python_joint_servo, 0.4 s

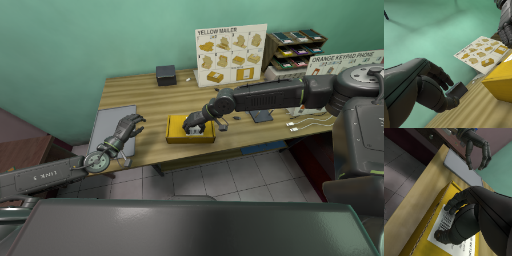R joints 94 34 -115 111 100 -31 -24, 412 -5 75, 0 2 -100, -1 100 2, 40, tips 12 13 104, 18 65 105, 4 66 105, -11 66 102, -23 68 92. L joints 3 82 -51 135 -70 -40 126, 422 214 114, 70 -31 -65, -59 26 -76, 22, tips 13 -22 104, 18 -56 105, 3 -57 105, -10 -57 102, -23 -59 92. Torso joints 699. Base. Head 1 57. Camera 122 2 556, 54 1 -84, 1 -100 0
right.servo_j([1.638, 0.596, -2.009, 1.944, 1.745, -0.545, -0.415])
right.gripper.move(0.040)
right.move_thumb(0.012, 0.013, 0.104)
right.move_index(0.018, 0.065, 0.105)
right.move_middle(0.004, 0.066, 0.105)
right.move_ring(-0.011, 0.066, 0.102)
right.move_little(-0.023, 0.068, 0.092)
left.servo_j([0.061, 1.428, -0.889, 2.351, -1.214, -0.698, 2.200])
left.gripper.move(0.022)
left.move_thumb(0.013, -0.022, 0.104)
left.move_index(0.018, -0.056, 0.105)
left.move_middle(0.003, -0.057, 0.105)
left.move_ring(-0.010, -0.057, 0.102)
left.move_little(-0.023, -0.059, 0.092)
torso.move(0.699)
base.move(0.000, 0.000, 0.000)
head.move(0.015, 0.997)

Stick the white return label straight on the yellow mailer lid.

right.servo_j([1.692, 0.618, -2.006, 1.978, 1.772, -0.563, -0.389])
right.move_thumb(0.012, 0.014, 0.104)
right.move_middle(0.003, 0.066, 0.105)
left.servo_j([0.062, 1.427, -0.889, 2.352, -1.212, -0.698, 2.197])
left.move_middle(0.003, -0.057, 0.106)
head.move(0.013, 0.997)
